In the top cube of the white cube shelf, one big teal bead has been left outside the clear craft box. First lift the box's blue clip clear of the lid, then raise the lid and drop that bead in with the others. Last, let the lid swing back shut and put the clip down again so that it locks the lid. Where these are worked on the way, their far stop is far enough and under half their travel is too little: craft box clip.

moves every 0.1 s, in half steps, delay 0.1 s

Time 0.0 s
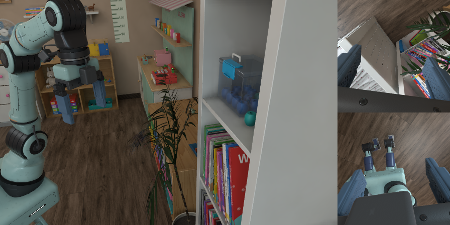C527 R396572322500600500446500416094e334543349 L446571393500600500554500584094e391543434

hold
R500494500e497496492 L500494500e505496507
R500480500e495486477 L502480500e516484518
R502460498e492470467 L502460498e527466528
R504442497e494454465 L504442499e532452530
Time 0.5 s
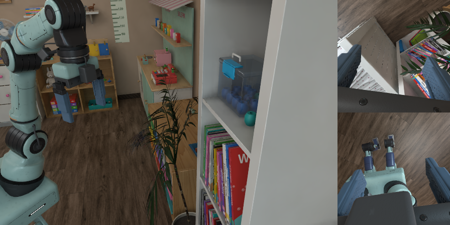C527 R396570322500600500446500416094e333543348 L446570393500600500554500584094e392543435

R504432497e496444467 L504432497e533442528
R504432497500500498500e494440469 L504432499e531438528
R502436498e492438471 L502436498498500500500e529438528
R500444500e488440470 L500444500e526440532
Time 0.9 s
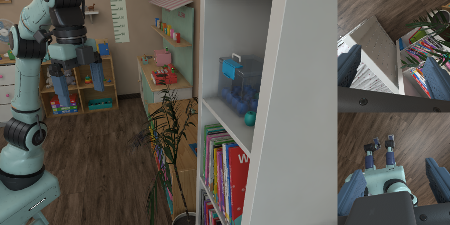C527 R397557321501600500446501416094e332532341 L446557393500600500554500584094e398532440

R500452500e486442470 L500452500e526442534
R498466502500500502500e482446469 L498466502e527446538
R496484503 L496484501502500500500e521466529
hold
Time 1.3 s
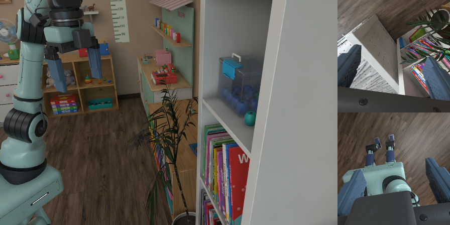C527 R397551321501600500446500416094e330523336 L446550393501600499554500584094e402523446

hold
hold
hold
hold
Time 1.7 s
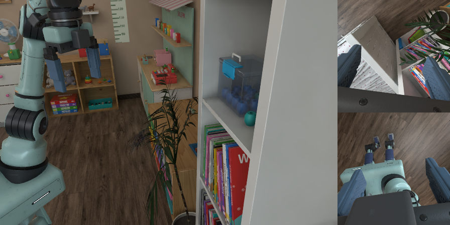C527 R396551322500600500446500416094e329523336 L445551394500600500554500584094e403523447

hold
hold
L501502496496498499500
L504504488492494501500
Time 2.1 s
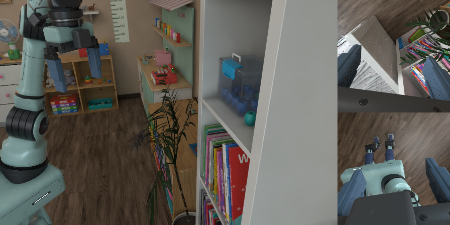C527 R396551322500600500446500416094e329523336 L446551393500600500554500584094e403523447

L511508473488490500500
L517512460482486500500
L521516448476480499500
L524518441470474500500
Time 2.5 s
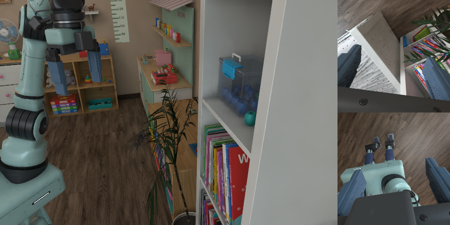C527 R397551322500600500446500416094e329523336 L448552388500600493549506587094e403523446

L529518431464468501500
L536514420457464505500
L543512413453456506500
L550506410446450509500
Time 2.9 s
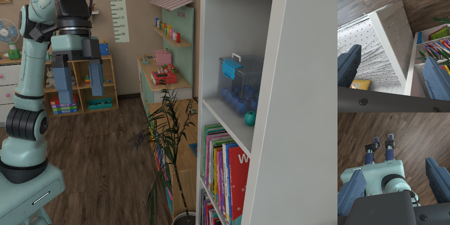C527 R396551322500600500446500416094e329523336 L452555377502596473533525591094e404523446

L558500409442444513500
L568494410437438516500e513506508
L579486417435432520500
L594478425430424525500
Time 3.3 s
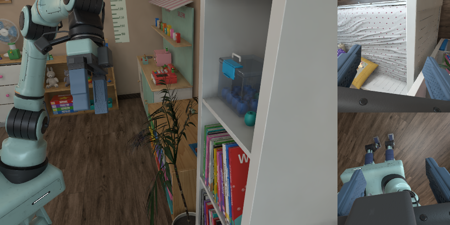C527 R396551322500600500446500416094e329523336 L463556361509582443499557582094e405523446

L613470436424414531500
L622466459423414533500
L631466484423412533500
L640468512421410532500e513506512
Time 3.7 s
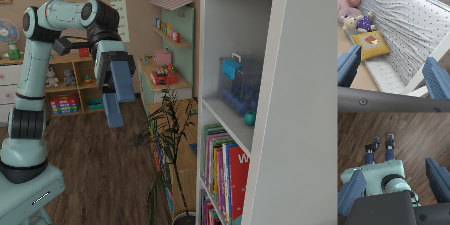C527 R396551322500600500446500416094e329523336 L479551352527559424459579546094e407524446

L644472541421410532500
L650480570421406534500
L653486598419402534500
L638496616424408529500
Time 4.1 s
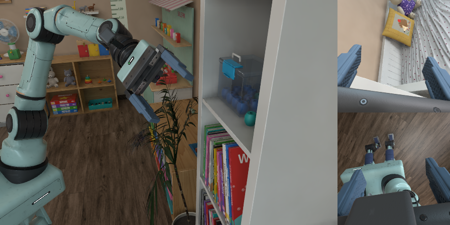C527 R396551322500600500446500416094e329523336 L506547361562531428435572475094e409525448

L622506635428410523500
L606518651431412519500
L588526660435416516500e510506513
L570530662442420513500e510506513
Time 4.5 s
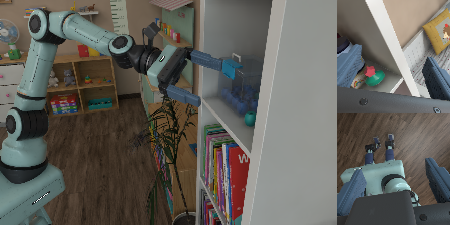C527 R396551322500600500446500416094e329523336 L523548381587518454451547427094e410526448

L552534662448424510500e508506513
L537536654455430506500e507506509
L520536642461436503500e505504507
L510532626467444502500e505504507
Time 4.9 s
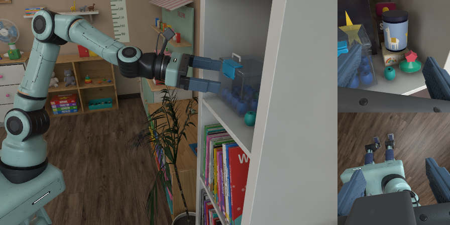C527 R396551322500600500446500416094e329523336 L532555410599514492490516402094e412527451

L502528609474452501500
L497526586480462501500
L496520566484470500500
L494514544490480499500
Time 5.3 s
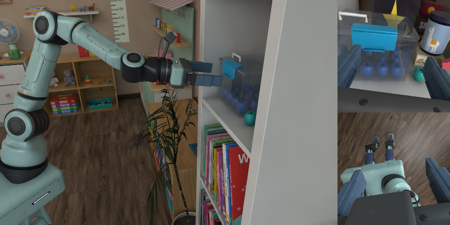C527 R397551322500600500446500416094e329523336 L532559426598516514514502401094e412527452

L497506526494488499500
hold
hold
hold
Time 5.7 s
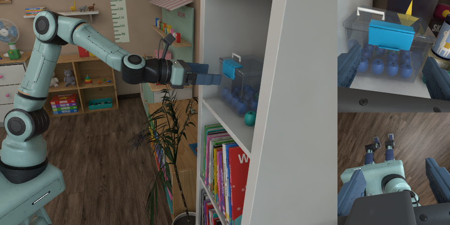C527 R396551322500600500446500416094e329523336 L532560429597516519519500402094e412527452

L502500500
L515508506501500494500
L531518512504500486500
L544526520505498480500
L548526520505498478500
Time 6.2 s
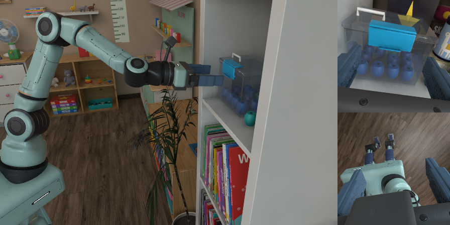C527 R396551322500600500446500416094e329523336 L535562431598510520520500402094e416529451

L544520518504498482500
L537514513504500486500
L533506510
L527504509501500496500
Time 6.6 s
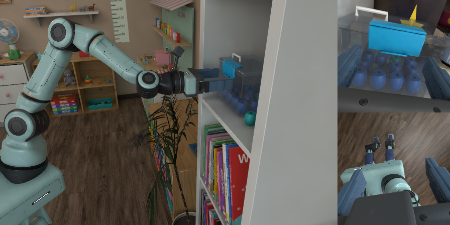C527 R396551322500600500446500416094e329523336 L542565433598502521521500402094e422532451

L519502506
L510502503
L504500501500500498500
hold
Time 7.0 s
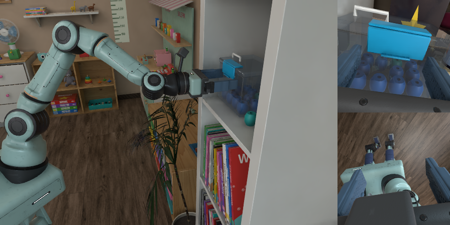C527 R396551322500600500446500416094e329523336 L545565434598501521521500402094e425534450

hold
hold
L500500500500500500462
hold
hold
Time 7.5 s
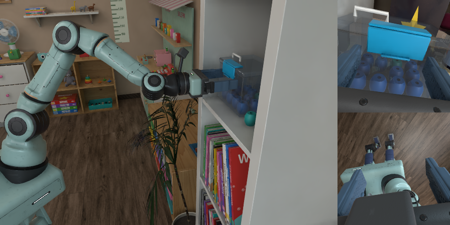C527 R396551322500600500446500416094e329523336 L545565434598500521521500402086e425534450

hold
L502504500
L506514501
L508520501500500498500
L508524501501500494500e519516506
L508524501501500490500
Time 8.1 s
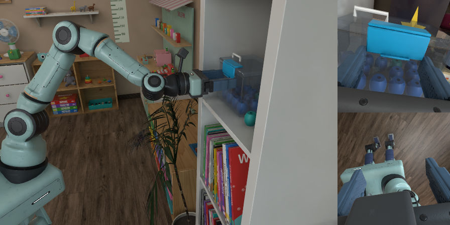C527 R396551322500600500446500416094e329523336 L545565434598499521521500402079e426535450

L508526501504500486500
L508526501504500484500
L508526501504500484500
L508526501502500488500
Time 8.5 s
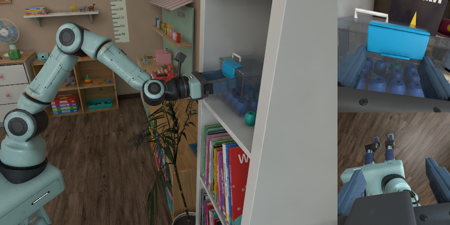C527 R396551322500600500446500416094e329523336 L544565434597488520521500402079e429538451

L508526501501500496500
hold
hold
hold
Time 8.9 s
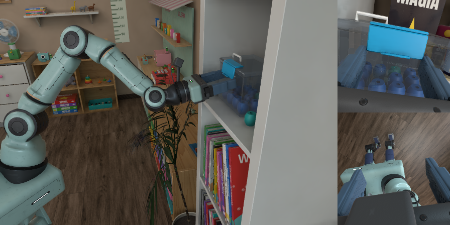C527 R396551322500600500446500416094e329523336 L545565434596482520521500402079e430539451

L500516500498500514500
L494508499495500522500
L490504499494500533500
L486500498493500539500
L484500498491500541500
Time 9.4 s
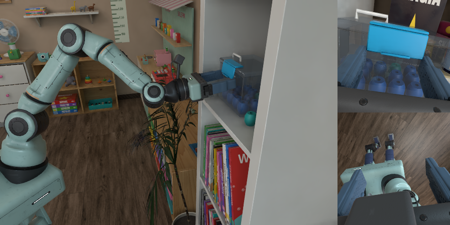C527 R396551322500600500446500416094e329523336 L544565434597491521521500402079e427536451

L482498498491500541500
L484498498491500541500
L484496498491500541500
L484496496491500541500
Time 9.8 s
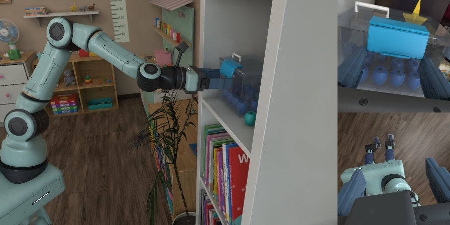C527 R396551322500600500446500416094e329523336 L541565433597515521521500402079e421532451

L484494496491500541500
L484492496491500541500
L486492496491500541500
L486492496491500541500
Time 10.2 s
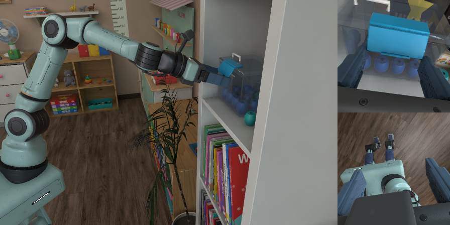C527 R396551322500600500446500416094e329523336 L539564433589541519521500402079e418530451

L486494496491500539500
L491496495494500530500
hold
hold
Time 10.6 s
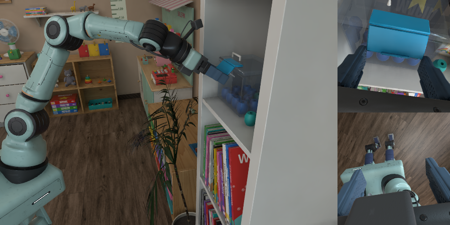C527 R396551322500600500446500416094e329523336 L537563432579559517521500402079e421531450

hold
hold
hold
hold
L500502500500502500515
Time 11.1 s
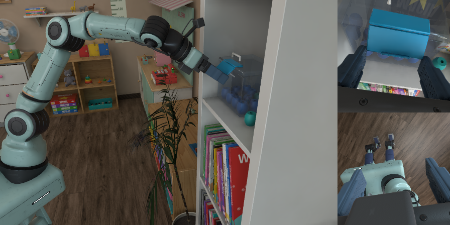C527 R396551322500600500446500416094e329523336 L537563432579559517521500402079e421532450

hold
hold
hold
L504498502503500490500
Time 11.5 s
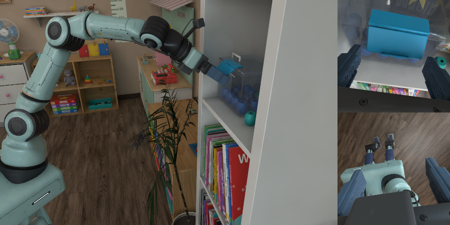C527 R396551322500600500446500416094e329523336 L537563432579559516521500402094e421531450

L508494503505498474500
L514490504509498459500
L514488502511500449500
L514490502511502447500
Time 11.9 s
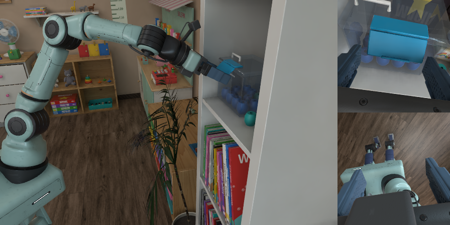C527 R396551322500600500446500416094e329523336 L538562433586547519522500402094e419530450

L514490500511502447500
L514488502511502445500
L512486500511500445500
L510486497510502453500
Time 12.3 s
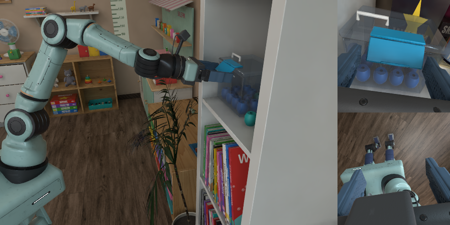C527 R396551322500600500446500416094e329523336 L541560434597514521521500402094e419530451

hold
L502494498502502486500
hold
hold
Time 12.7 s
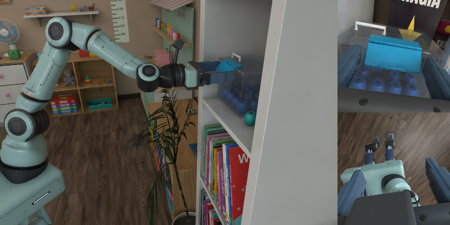C527 R396551322500600500446500416094e329523336 L541559433598500521521500402094e421531451

hold
L500500500500500500462
hold
hold
hold
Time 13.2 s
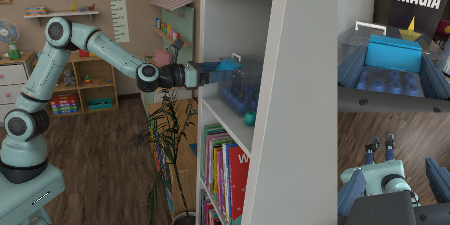C527 R396551322500600500446500416094e329523336 L541559433598500521521500402079e421531451

L500500500500500502500
L498500500498500514500
L496498499495498526500
L496498499493498537500
L496496499493500541500
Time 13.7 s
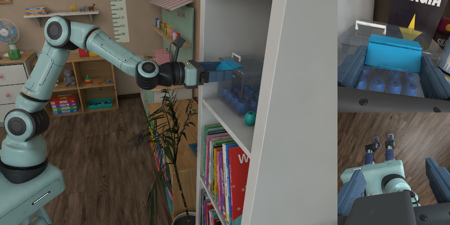C527 R396551322500600500446500416094e329523336 L541559433598506521521500402079e420531451

L496496501492500543500
L496494501493500541500
L496494499493500541500
L496496499492500543500
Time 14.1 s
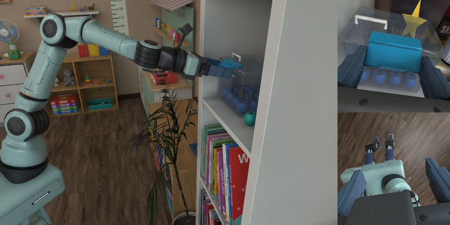C527 R396551322500600500446500416094e329523336 L540558433593530520521500402079e417529450

L496496498492500543500
L496498498493500541500
L496500498496500530500
L496502498498500518500
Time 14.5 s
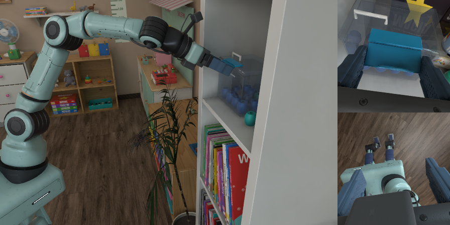C527 R396551322500600500446500416094e329523336 L540557433583554517521499402079e422532449

L498502498
hold
hold
hold
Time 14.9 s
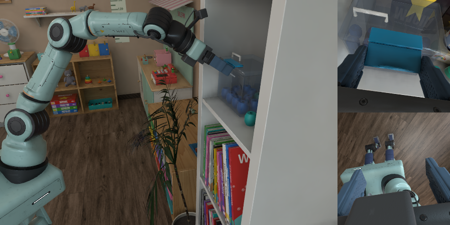C527 R396551322500600500446500416094e329523336 L540557433580557517521499402079e423532448

L498502498502502502515
hold
hold
L500498502500500500500
L486500498500500498500
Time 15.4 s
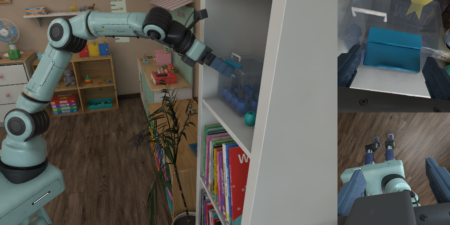C527 R396551322500600500446500416094e329523336 L539557433580558517521500402094e423532448

L459500491501500494500
L445506475501500492500
L450516451501500492500
L475534428501500492500
